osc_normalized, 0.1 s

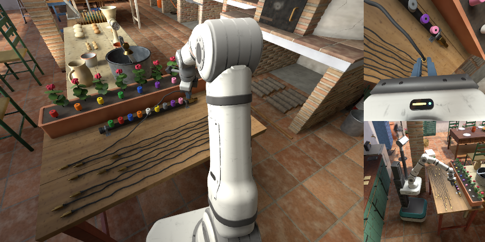R 651 -61 953, 22 -14 -96, 84 -48 26, 13. Base. Camera 2 131 1446, 68 -16 -71, -23 -97 0

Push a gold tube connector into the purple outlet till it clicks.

[0.047, 0.047, 0.013, 0.117, -0.050, -0.084, 1.00, 0.000, 0.000, 0.000]
